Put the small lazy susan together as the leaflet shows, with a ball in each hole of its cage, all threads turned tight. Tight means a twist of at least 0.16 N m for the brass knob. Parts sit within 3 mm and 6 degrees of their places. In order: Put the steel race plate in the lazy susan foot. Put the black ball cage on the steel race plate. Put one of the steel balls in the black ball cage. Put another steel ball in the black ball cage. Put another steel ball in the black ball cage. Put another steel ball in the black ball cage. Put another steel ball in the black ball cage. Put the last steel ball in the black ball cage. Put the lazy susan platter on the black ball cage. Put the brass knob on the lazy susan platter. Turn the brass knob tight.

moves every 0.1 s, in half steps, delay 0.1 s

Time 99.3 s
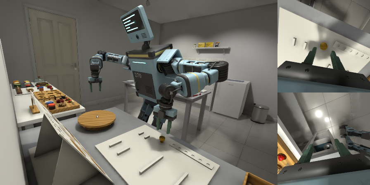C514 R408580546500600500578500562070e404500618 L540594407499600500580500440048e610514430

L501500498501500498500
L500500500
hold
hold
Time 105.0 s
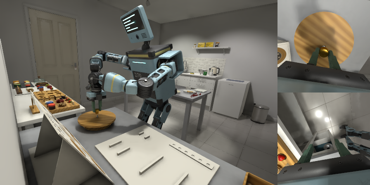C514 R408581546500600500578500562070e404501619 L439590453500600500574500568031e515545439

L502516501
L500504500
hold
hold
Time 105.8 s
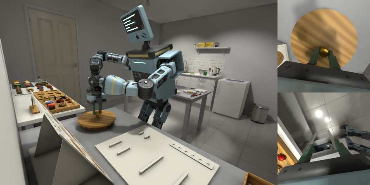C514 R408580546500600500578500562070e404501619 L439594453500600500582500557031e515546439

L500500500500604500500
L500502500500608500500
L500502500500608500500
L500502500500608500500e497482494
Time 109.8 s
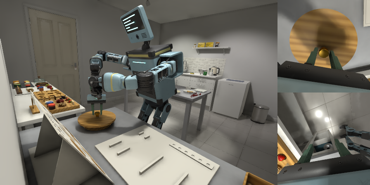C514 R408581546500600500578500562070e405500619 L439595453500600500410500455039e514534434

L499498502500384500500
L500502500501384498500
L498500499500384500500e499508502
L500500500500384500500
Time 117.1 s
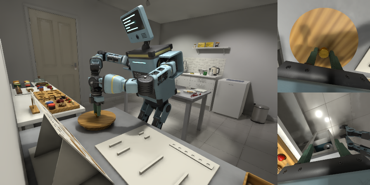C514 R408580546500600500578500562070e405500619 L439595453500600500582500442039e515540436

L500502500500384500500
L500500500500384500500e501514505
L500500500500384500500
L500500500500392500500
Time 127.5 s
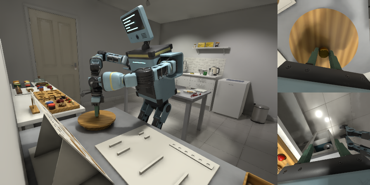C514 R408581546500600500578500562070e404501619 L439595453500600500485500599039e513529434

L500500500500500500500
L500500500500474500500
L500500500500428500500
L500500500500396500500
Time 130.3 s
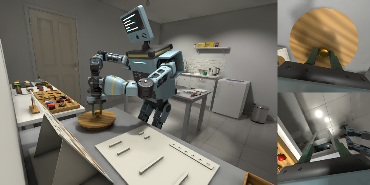C514 R408581546500600500578500562070e405501619 L439596453500600500578500562039e515546439

hold
L500500500500500500500
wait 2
L500500500500500500487
hold
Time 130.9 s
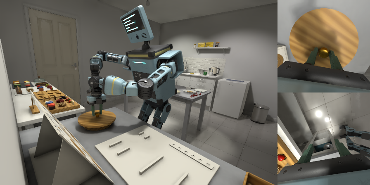C514 R408581546500600500578500562070e404501619 L439596453500600500578500563039e515546439

hold
hold
L498500499500524500500
L498500499500566500493e500484493
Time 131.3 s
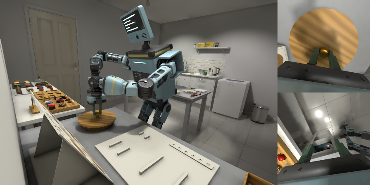C514 R408581546500600500578500562070e404501619 L439596453500600500579500561031e515545439

L498500499499596502504
L498500499500606500500
L498500499500606500500
L498502499500606500500e501482491
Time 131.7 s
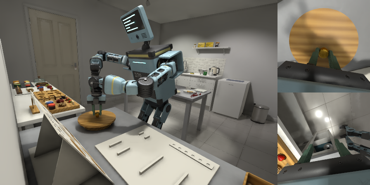C514 R408581546500600500578500562070e405501619 L439596453500600500600500496031e515542437

L498502499500608500500
L498502499500608500500
L498502499500608500500
L498502499500608500500e500484496
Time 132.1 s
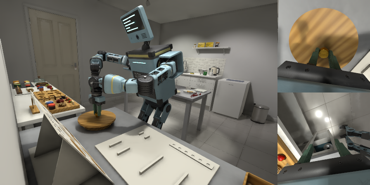C514 R408581546500600500578500562070e404501619 L439596453500600500567500426031e515539436

L498502499500606500500
L498502499502606501500
L498504499502606501500
L498504499500608500500e499486497
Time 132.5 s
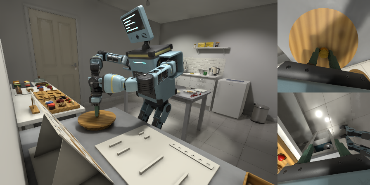C514 R408581546500600500578500562070e404501619 L439596453500600500494500400031e514537435

L498504499500608500500
L497504501500608500500
L499504502500592500500
L499504502502570501500
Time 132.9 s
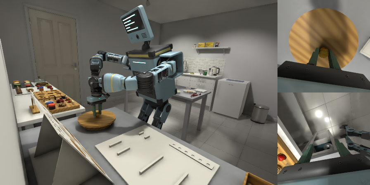C514 R408581546500600500578500562070e405501619 L439596453500600499425500434031e514534435

L499504502502556501500
L499504502500552500500e498492499
L499504502500550500500
L499504502500548500500
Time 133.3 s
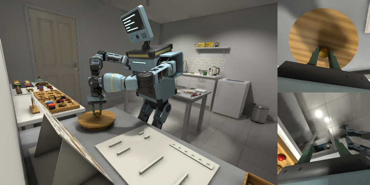C514 R408581546500600500578500562070e405500619 L439596453500600500404500472031e514533434

L499504502500548500500
L499504502500550500500
L499504502500550500500
L499504502500550500500
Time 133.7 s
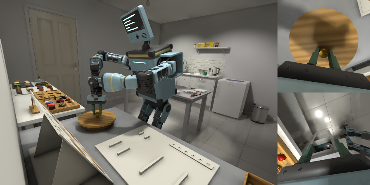C514 R408581546500600500578500562070e405501619 L439596453500600500400500508031e514532434

L500504500500550500500
L500504500500550500500e499492497
L500504500500548500500
L500504500500548500500
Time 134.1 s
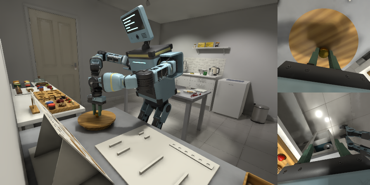C514 R408581546500600500578500562070e404501619 L439596453500600500410500544031e514531434

L500504500500550500500
L502504501500550500500
L502504501500550500500
L502504501500550500500
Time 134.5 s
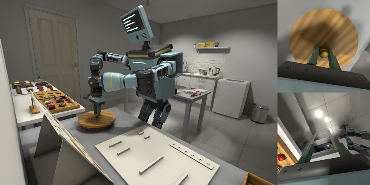C514 R408581546500600500578500562070e404501619 L439596453500600499432500574031e514531434

L502504501500548500500
L502504501501548498500
L502504501501550498500e497492501
L502504501500552500500
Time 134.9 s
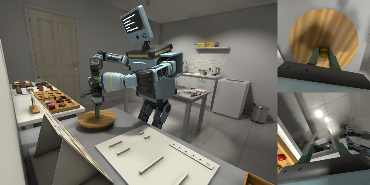C514 R408581546500600500578500562070e404501619 L439596453500600500463500593031e513530434

L500504500500540500500
L500500500500482500500
hold
hold
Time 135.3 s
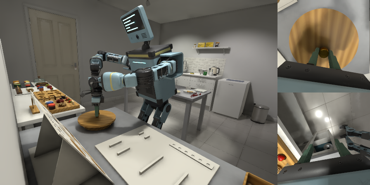C514 R408581546500600500578500562070e404501619 L439596453499600499471500596031e513530434

hold
hold
L500500500500498500519
hold
hold
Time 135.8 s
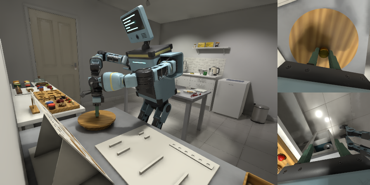C514 R408581546500600500578500562070e405501619 L439596453499600499470500595045e513530434

hold
L500490500
L500470500
L507446500
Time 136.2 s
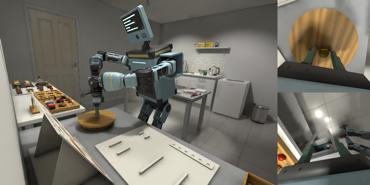C514 R408581546500600500578500562070e405501619 L439594453500600499469500595050e514528433

L520426502
L543426507
L570442511e553468461
L590460513501500498500e566476460
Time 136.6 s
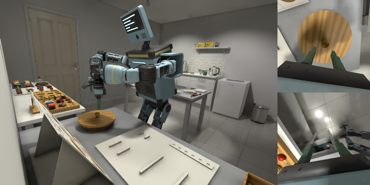C514 R408581546500600500578500562070e404501619 L445579454499600499469500595050e521521427

L596470515e571484463
L587474514e564488470
L570482511e552490479
L544488508
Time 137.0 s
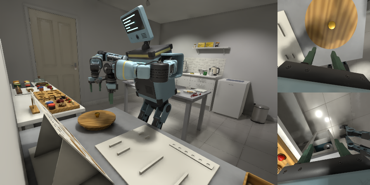C514 R408581546500600500578500562070e404501619 L465573457499600499469501595050e535518421

L519494504
hold
L500502500
hold
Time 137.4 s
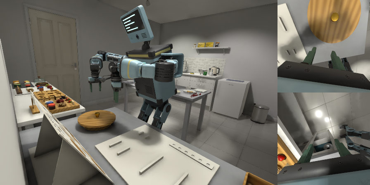C514 R408581546500600500578500562070e405501619 L468572457500600499469501595050e537518420

hold
hold
L501500498
hold
hold
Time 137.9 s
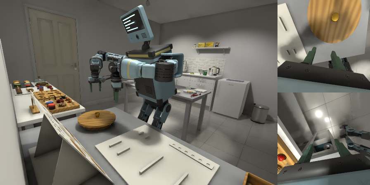C514 R408581546500600500578500562070e405501619 L469572457500600499470500595050e537518420

hold
hold
hold
hold
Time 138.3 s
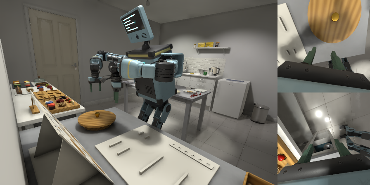C514 R408581546500600500578500562070e405501619 L469572457500600499470500595050e537518420

hold
hold
hold
hold
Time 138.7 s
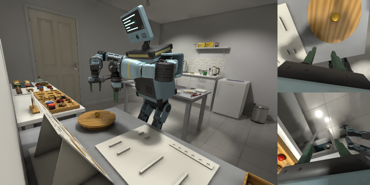C514 R408581546500600500578500562070e405501619 L469572457500600499470500595050e537518420

done
